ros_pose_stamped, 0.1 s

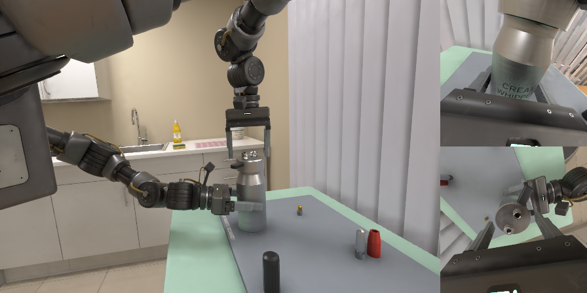R 539 -273 225, 0 0 -100, -47 88 0, 86. L 545 -283 91, 54 -83 -12, -84 -55 0, 79. Base. Camera 12 -521 339, 83 53 -16, 53 -84 -6
right_pose: {position: {x: 0.5388, y: -0.2729, z: 0.2252}, orientation: {x: 0.241, y: -0.971, z: -0.001, w: 0.000}}
right_gripper: {position: 0.0857}
left_pose: {position: {x: 0.5448, y: -0.2826, z: 0.0906}, orientation: {x: 0.660, y: -0.355, z: 0.582, w: 0.315}}
left_gripper: {position: 0.0792}
base: {forward: 0.0000, left: 0.0000, turn_left: 0.000}

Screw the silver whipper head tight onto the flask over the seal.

right_pose: {position: {x: 0.5390, y: -0.2731, z: 0.2260}, orientation: {x: 0.484, y: -0.875, z: -0.001, w: 0.000}}
left_pose: {position: {x: 0.5449, y: -0.2825, z: 0.0903}, orientation: {x: 0.660, y: -0.355, z: 0.582, w: 0.314}}
left_gripper: {position: 0.0693}
